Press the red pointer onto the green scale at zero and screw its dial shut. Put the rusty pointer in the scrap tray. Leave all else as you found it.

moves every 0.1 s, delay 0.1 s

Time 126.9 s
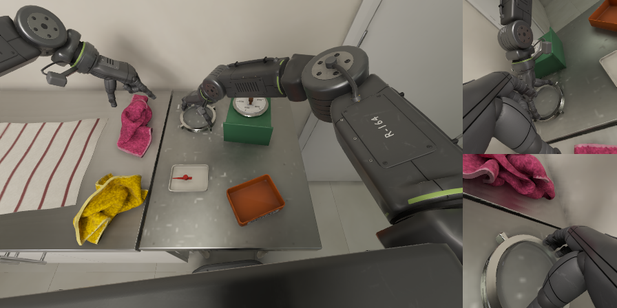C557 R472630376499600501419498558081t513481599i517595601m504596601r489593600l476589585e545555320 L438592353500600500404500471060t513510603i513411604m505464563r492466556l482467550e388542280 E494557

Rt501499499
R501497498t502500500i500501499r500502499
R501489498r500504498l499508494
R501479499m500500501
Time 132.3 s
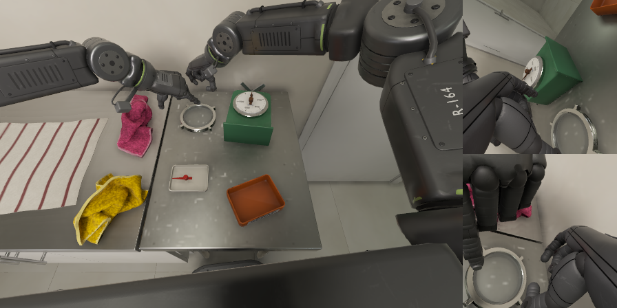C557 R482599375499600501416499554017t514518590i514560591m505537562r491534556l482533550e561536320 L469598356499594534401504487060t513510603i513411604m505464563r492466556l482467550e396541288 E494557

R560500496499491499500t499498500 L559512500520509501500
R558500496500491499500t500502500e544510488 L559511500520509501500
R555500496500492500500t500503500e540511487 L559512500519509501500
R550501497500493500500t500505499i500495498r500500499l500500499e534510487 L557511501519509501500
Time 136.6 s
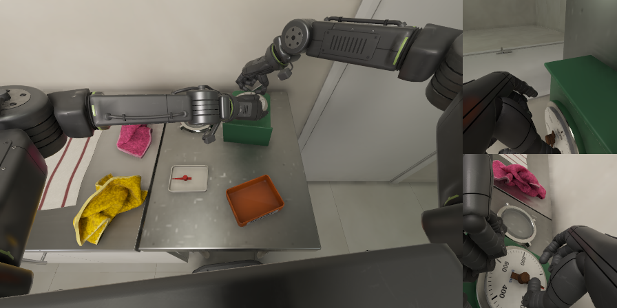C557 R516603373500600500408500539012t514522591i515557592m505537562r492534556l482533550e588543312 L515607359510564576401500513060t513510603i513411604m505464563r492466556l482467550e420559304 E494557

R499509499 L500513504
R500512500 L500518505
R500511500 L500518505
R500508499 L500517504
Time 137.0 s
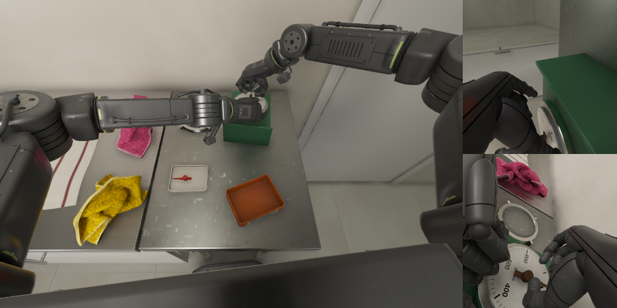C557 R516606373500600500408500539012t514522591i515557592m505537562r492534556l482533550e587544313 L515611360510564576401500513060t513510603i513411604m505464563r492466556l482467550e421561304 E494557

L500515503
L500510501
R499499499 L499507500i501500500
L499505501
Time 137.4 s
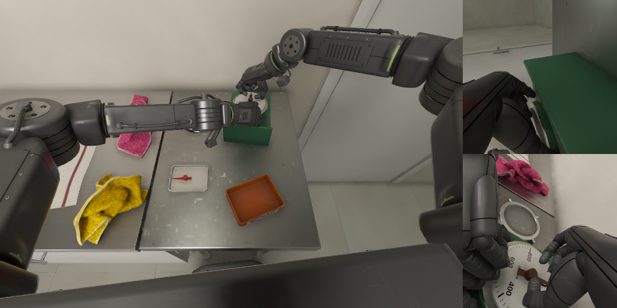C557 R516607374500600500408500539012t514522591i515557592m505537562r492534556l482533550e587546313 L515615362510564576401500513061t509511602i510411603m505464563r492466556l482467550e422565304 E494557

Lt505499501i504500501
Lt507499501i505500501
hold
Lt508499501i506501501
R500500500 Lt509499501
R500500501 Li507501501
Lt510498501
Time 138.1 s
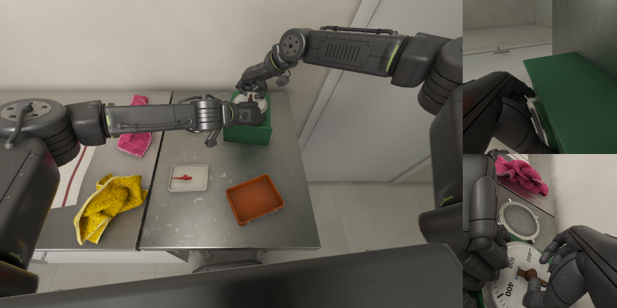C557 R516607374500600500408500539012t514522591i515557592m505537562r492534556l482533550e587546314 L515615362511564576401500513061t509511603i510411603m505464563r492466556l482467550e422565304 E494557

Lt510498501i507500501
Lt511498501i508500501
hold
Lt511498500
R500503499 Lt512498500
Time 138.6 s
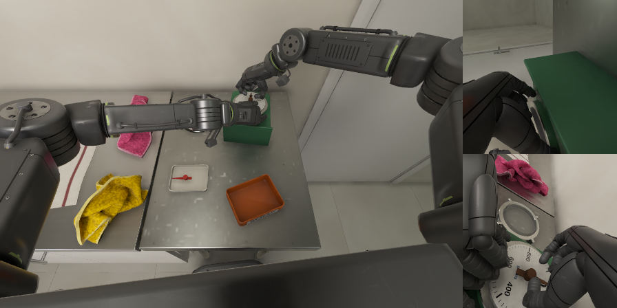C557 R516607374500600500408500539012t514522591i515557592m505537562r492534556l482533550e587546314 L515615362511563577401501513061t510511603i512410603m505464563r492466556l482467550e423565304 E494557

R501509499500500501500 Li508502501
R501514499
R501516499 Lt512497500
R500512500 Lt513497501
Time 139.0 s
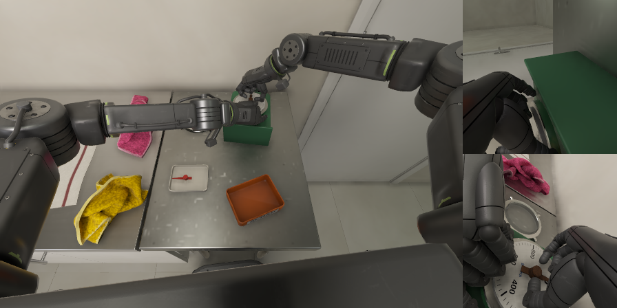C557 R517611374499600500408499539012t514522591i515557592m505537562r492534556l482533550e587548314 L515615362511563577401501514062t511511602i512410603m505464563r492466556l482467550e423565304 E494557

Lt509496501i508503502
R500502500 Lt508496501
Lt507496500i508504502
Lt506497501
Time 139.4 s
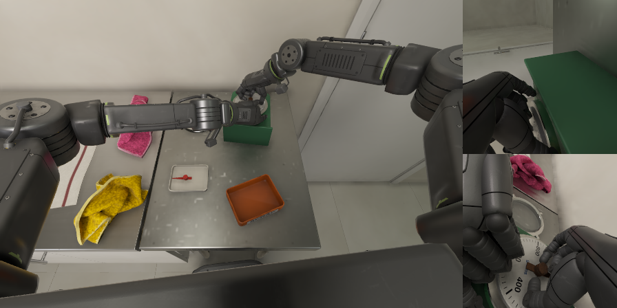C557 R517613374499600500408499539012t514522591i515556591m505537562r492534556l482533550e587549314 L515615362511563577401501513061t511510602i512410603m505464563r492466556l482467550e423565304 E494557

Ri499501500 Lt506497501
Rt500505500i500495500 Lt505496501
Li508505503
Lt504496500
Ri500495500 Lt506497501
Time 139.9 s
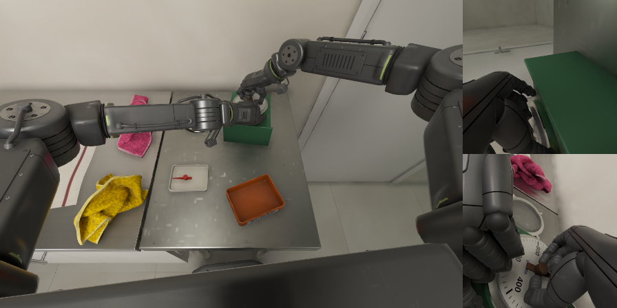C557 R517613374499600500408499539006t514526591i515552591m505537562r492534556l482533550e587549314 L515615362511564576401501513061t510510602i512410603m505464563r492466556l482467550e422565304 E494557

hold
Rt500501500i500499500 Li508505502
Rt500502500i500501500 Lt505497501
Rt500498500i500499500 Lt506497501
Rt501507496i502490496m500500499r500500499l500500499
Rt502516490i504482489m501500497r500500497l501500498 Li509504502
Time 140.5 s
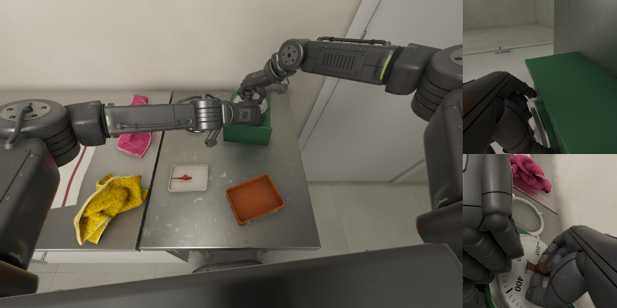C557 R516613374499600500408499539003t515528590i515551591m505537562r492534555l482533550e586549314 L515615362511563576401502514060t510510602i512412604m505464563r492466556l482467550e422565304 E494557

Rt503522485i505478483
Ri505480485m500500497l501500498 Lt506497501
R500497499t503521487i505479485m500500497r500500498l501500498 Li509504502
R500492499r500500498e499493501 Le502500501
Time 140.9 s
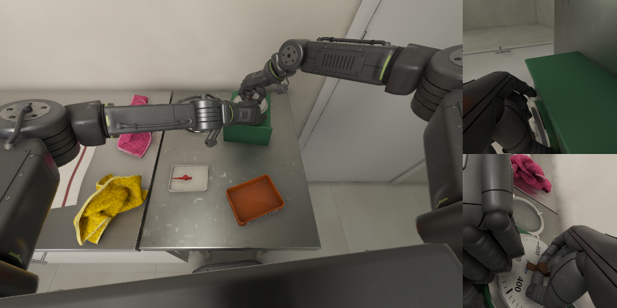C557 R517613374499600500408499539000t515530589i515549590m505537558r492534553l483533548e587549314 L515615362511564576401502513060t511510602i513411604m505464563r492466556l482467550e422565304 E494557

R500487499m500500497r500500498l500500498
R500483499t502521485i505478483r499500498l500500498
R500482499
R499481500t503521486m500500498r500500498l500500498
